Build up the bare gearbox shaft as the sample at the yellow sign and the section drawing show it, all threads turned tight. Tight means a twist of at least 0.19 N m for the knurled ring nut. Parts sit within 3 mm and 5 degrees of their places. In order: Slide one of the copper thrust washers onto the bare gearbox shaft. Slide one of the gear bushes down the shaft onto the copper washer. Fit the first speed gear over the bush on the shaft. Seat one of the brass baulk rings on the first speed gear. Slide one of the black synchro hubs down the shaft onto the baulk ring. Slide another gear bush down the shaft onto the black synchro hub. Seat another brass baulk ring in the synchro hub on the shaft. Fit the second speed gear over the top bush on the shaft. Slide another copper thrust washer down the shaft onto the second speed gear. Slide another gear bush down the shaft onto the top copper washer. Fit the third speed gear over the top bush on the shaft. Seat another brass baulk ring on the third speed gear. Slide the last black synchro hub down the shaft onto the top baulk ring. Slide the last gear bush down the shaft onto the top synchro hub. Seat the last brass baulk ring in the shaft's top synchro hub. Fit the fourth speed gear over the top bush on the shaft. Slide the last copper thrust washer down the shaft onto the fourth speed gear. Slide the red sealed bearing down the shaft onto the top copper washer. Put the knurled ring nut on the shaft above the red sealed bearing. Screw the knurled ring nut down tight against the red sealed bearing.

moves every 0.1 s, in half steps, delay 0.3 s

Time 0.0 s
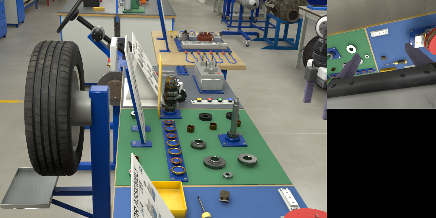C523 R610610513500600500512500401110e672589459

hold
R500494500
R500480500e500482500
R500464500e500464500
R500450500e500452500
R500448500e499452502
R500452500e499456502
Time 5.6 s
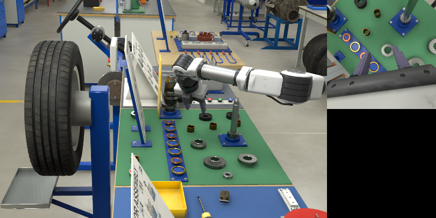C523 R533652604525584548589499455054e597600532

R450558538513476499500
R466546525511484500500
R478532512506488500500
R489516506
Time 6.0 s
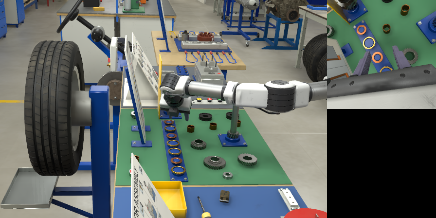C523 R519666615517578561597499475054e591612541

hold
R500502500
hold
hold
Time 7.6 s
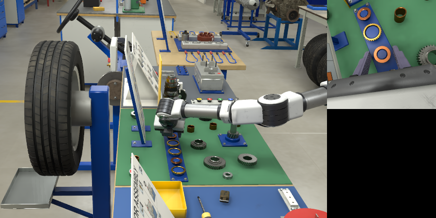C523 R514685617512574566599499484054e590624546

R500500500502500501460
R500500500500500500460
hold
R500500500500500500460
R500500500500500500490
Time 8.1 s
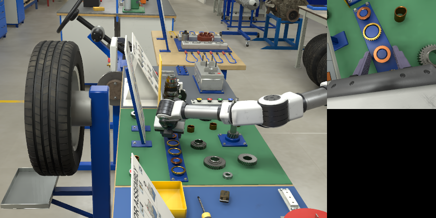C523 R514685617511574567599500484054e590625546

R500500500500500500490
R500500500500500500490
hold
hold
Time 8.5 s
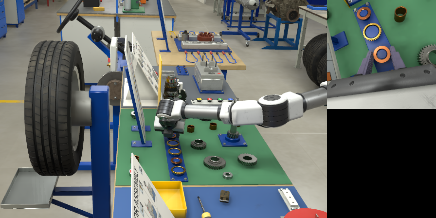C523 R514685617511574566599500484040e590625546

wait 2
R502478501
R503452499
R507420499500502500500
R517404501500504500500e506442476
R532394500500506500500
R548398500500508500500
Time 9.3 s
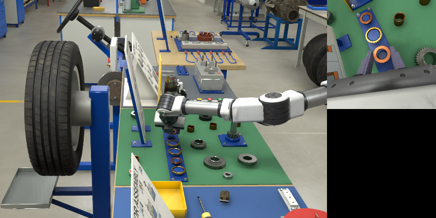C523 R514678617511574566599500484040e590622545

R567408500501510498500
R582418502501512498500
R595430501501512498500
R603442502500514500500
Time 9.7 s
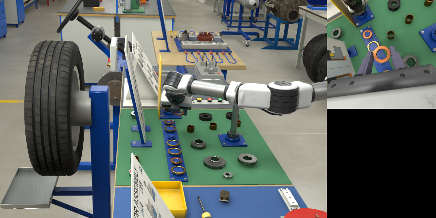C523 R524655617514574566598500479040e594608535

R610454501501516498500e543466449
R612460501501516498500
R614468502501516498500
R612474501501516498500
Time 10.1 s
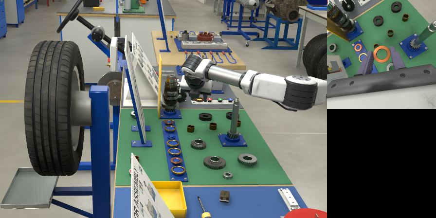C523 R541644617519574564596500471040e601602526

R602484499501514498500
R587494499500512500500
R560508501500508500500e520496484
R536514502501506498500
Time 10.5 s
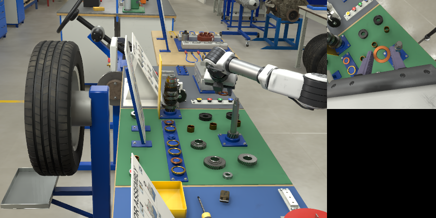C523 R564637618526574562592500461040e610597517

R517512501
hold
hold
hold
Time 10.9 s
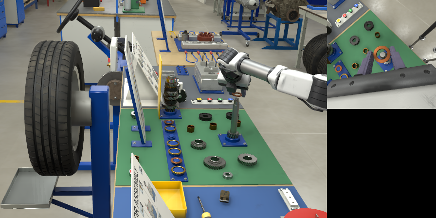C523 R576639618530574560590500456040e614596513

R497512501
R497524503499500502500
R497534503
R497536501
R500538500
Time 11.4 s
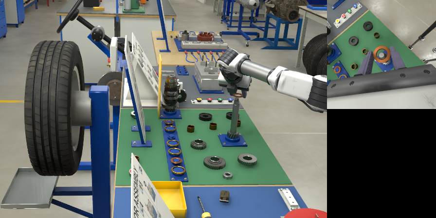C523 R576641618530574560590499456040e614598513

R500542500
R500550500
R500564500
R500574500
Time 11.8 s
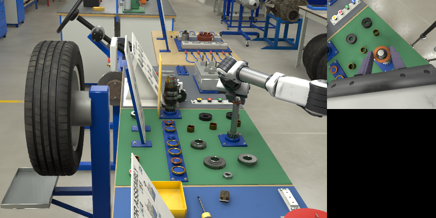C523 R575648618529574560590500456040e614602512

R500580500e494534504
R500576500e494530504
R500566500
R500552500
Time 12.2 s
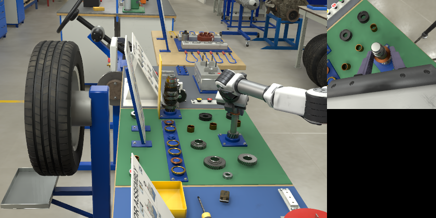C523 R575660619530574560590500456040e613607513

R500540500
R500530500
R500520500
R500510500
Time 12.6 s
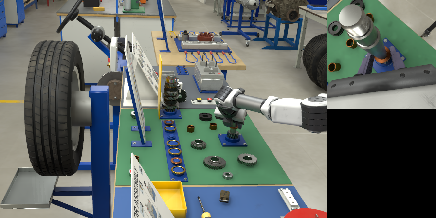C523 R575674619530574560590500456040e612613513

hold
hold
R500502500500500500500
hold
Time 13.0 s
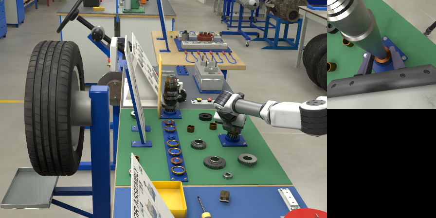C523 R575678619529574560590500456040e612615514

hold
hold
R500500500
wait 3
R500500500500500500512
hold
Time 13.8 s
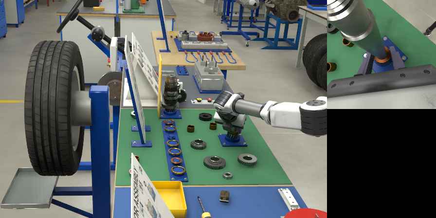C523 R575678619529574560590500456040e612616513

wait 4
R497500497
R492496484
R478488469
R457478458
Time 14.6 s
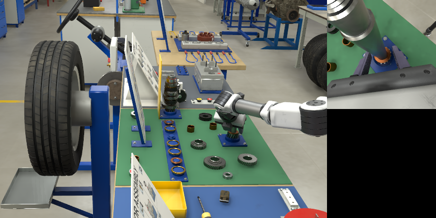C523 R575678619530574560590500456052e612616513

R437472459500502500500
R419472477
R411476506498504499500
R420484542498504499500
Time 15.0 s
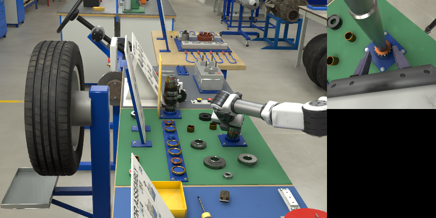C523 R569674612529574560590500456052e613615513

R440490572499506502490
R472496592
R500500600500504500500e457498562
R521504600e468492550
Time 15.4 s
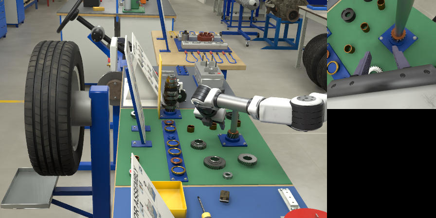C523 R554670613531574559589499454052e604615521

R533508592500502500500
R535514577
R532516559502502501500
R523518538
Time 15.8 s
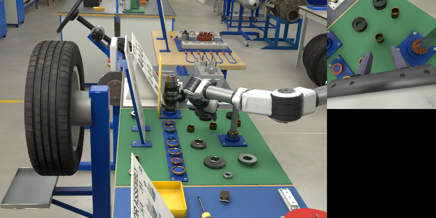C523 R552670632533574558587499451042e595614534

R514518523
R507512509500500500500
hold
R500500500
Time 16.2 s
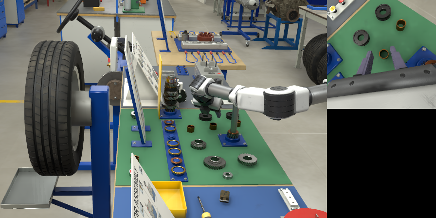C523 R558674646534574558587500450042e591616541

hold
R500502500
R500514500
R500528500
R500538500
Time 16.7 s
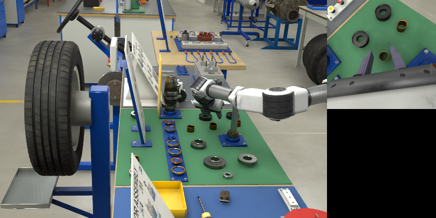C523 R559675647534574558587500450042e591616541

R500540500
R502534501
R500526500
R501518498
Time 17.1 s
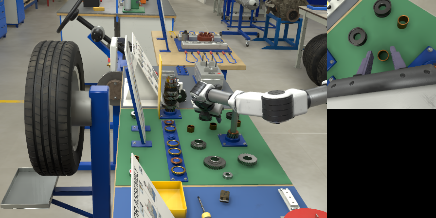C523 R559680647534574558587500450042e591619541

R500512500
hold
hold
R500500500500500500460
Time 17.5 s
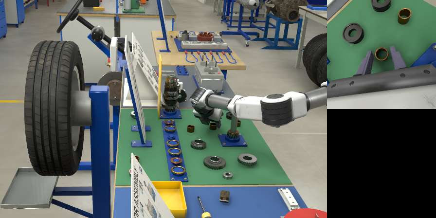C523 R559686647534574558587500450042e592622542

R501500498500500500460
R501500498500500500460
hold
R500498500500500500469
hold
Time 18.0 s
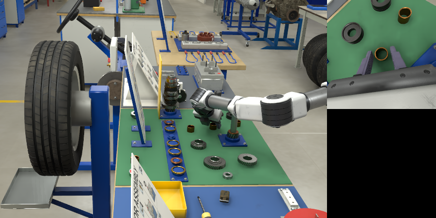C523 R559686647534574558587500450038e591623542

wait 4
R500482500
R500460500
R500432500
R501414498
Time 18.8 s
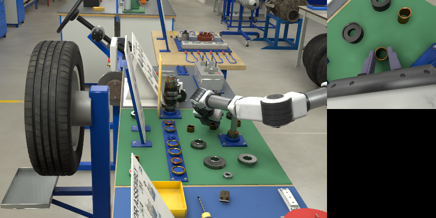C523 R559686647534574558587500450030e592622542

R502402494
R505398493e505440489
R506396490
R509398484500498500500
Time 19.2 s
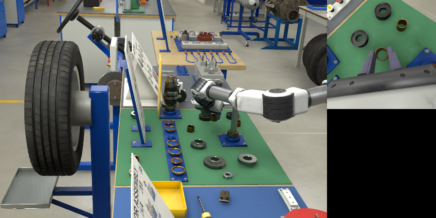C523 R559671646533574558587500450030e592613540

R514400478
R518404468500498500500
R526414454500498500500
R534430440500496500500
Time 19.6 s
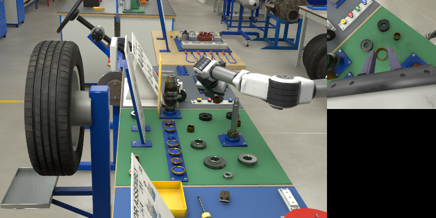C523 R560652644533574558587500451030e593604537

R541454428501496498500
R546478422501496498500e562486428
R543500429499496497500
R533514442498496499500
